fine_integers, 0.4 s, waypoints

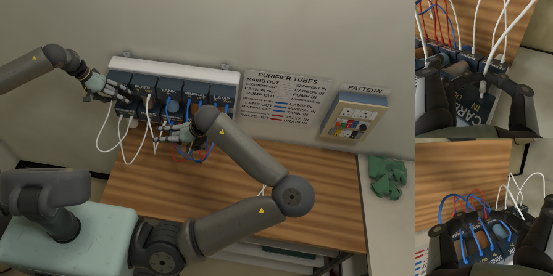R 450 -196 400, 13 38 -92, 0 93 38, 18, tips 0 -18 129, 23 102 129, 0 17 131, -23 100 132. L 627 131 371, 8 -43 -90, -4 90 -44, 0, tips 0 10 130, 23 -78 145, 0 -7 132, -23 -78 145. Base. Camera -130 -362 1329, 56 8 -83, 16 -99 2
44969,-19571,39983,367,29538,5820,1770,0,-1843,12887,2303,10217,12940,0,1696,13076,-2303,9992,13157,62721,13141,37065,-848,29928,-6890,0,0,1047,12961,2303,-7809,14519,0,-715,13169,-2303,-7791,14498,0,0,0

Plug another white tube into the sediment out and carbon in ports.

44941,-19568,39988,370,29540,5827,1772,0,-1850,12895,2303,10244,12946,0,1723,13060,-2303,10378,12770,63165,13725,38430,584,29747,-6733,0,0,-550,11817,2303,-7773,14536,0,1781,11190,-2303,-7782,14505,-12,2,1
